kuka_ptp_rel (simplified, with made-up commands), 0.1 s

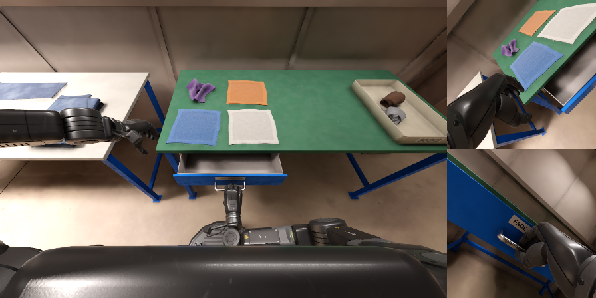R joints 19 19 -97 89 -67 -88 112, 322 -23 721, 72 0 -69, 69 0 72, 0, tips 16 39 124, 22 49 123, 6 46 123, -12 50 122, -28 55 109. L joints -40 117 21 130 52 -37 66, 399 272 972, 0 0 -100, -97 26 0, 50, tips 15 -14 124, 21 -79 125, 4 -79 125, -13 -80 122, -28 -82 109. Torso joints 333. Base. Head 0 54. Camera 72 2 1413, 57 0 -82, 0 -100 0

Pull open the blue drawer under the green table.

R: PTP_REL {A1 -0.82, A2 0.07, A3 -0.32, A4 0.36, A5 -0.78, A6 -0.69, A7 -0.16}
L: GRIP(50.4)
